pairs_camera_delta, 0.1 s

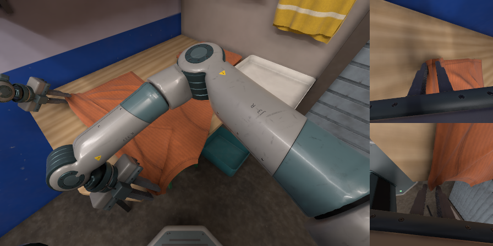R -100 216 505, 49 50 72, 62 -78 11, 22. L -567 -119 774, 16 -6 99, 52 -84 -13, 22. Base. Head 0 50. Camera 1348, 0 -64 -77

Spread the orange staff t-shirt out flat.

R: position x=+0 y=+0 z=+0 rotation rx=+0.0 ry=+0.0 rz=+0.1 | L: position x=+2 y=-4 z=+0 rotation rx=+0.1 ry=+0.0 rz=+0.0 | base forward=+0 left=+0 turn_left=+0.0
